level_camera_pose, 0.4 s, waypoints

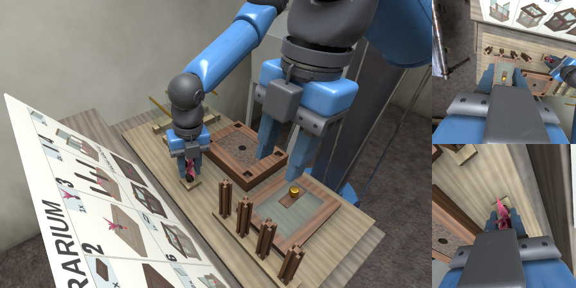R -77 475 433, -5 100 -5, -94 -7 -32, 29. L 83 239 236, -11 99 -9, -62 0 78, 42. Base. Camera 540, -1 67 75, 100 2 0
R481619358495600495406493468029 L521560309489599491438500578042 B500500500

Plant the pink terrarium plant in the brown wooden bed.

R485604361495600495406493468020
